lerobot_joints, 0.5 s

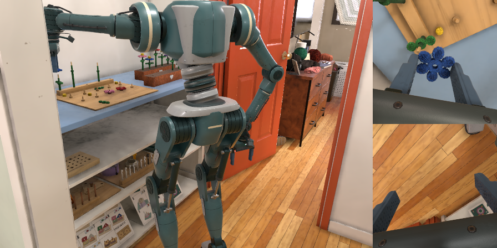R joints 1 48 -82 74 -164 27 -111, 106 -340 502, 0 0 -100, -1 100 0, 110. L joints 105 72 -110 79 -85 86 -95, 461 509 1004, 0 0 -100, -98 18 0, 47. Torso joints 432. Base. Camera -1102 604 1283, 84 -42 -36, -44 -90 1
{"right_j1.pos": 1.3, "right_j2.pos": 48.3, "right_j3.pos": -81.6, "right_j4.pos": 73.5, "right_j5.pos": -163.6, "right_j6.pos": 26.8, "right_j7.pos": -110.9, "right_grip.pos": 100, "left_j1.pos": 105.2, "left_j2.pos": 72.1, "left_j3.pos": -109.5, "left_j4.pos": 78.7, "left_j5.pos": -84.6, "left_j6.pos": 86.1, "left_j7.pos": -94.9, "left_grip.pos": 43, "t1.pos": 432.3, "forward.pos": 0.0, "left.pos": 0.0, "turn_left.pos": 0.0}

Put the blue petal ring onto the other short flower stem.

{"right_j1.pos": 1.3, "right_j2.pos": 48.3, "right_j3.pos": -81.6, "right_j4.pos": 73.5, "right_j5.pos": -163.6, "right_j6.pos": 26.7, "right_j7.pos": -110.9, "right_grip.pos": 100, "left_j1.pos": 103.7, "left_j2.pos": 69.6, "left_j3.pos": -109.5, "left_j4.pos": 73.7, "left_j5.pos": -84.2, "left_j6.pos": 85.1, "left_j7.pos": -95.4, "left_grip.pos": 33, "t1.pos": 432.3, "forward.pos": 0.1, "left.pos": -0.1, "turn_left.pos": 0.0}
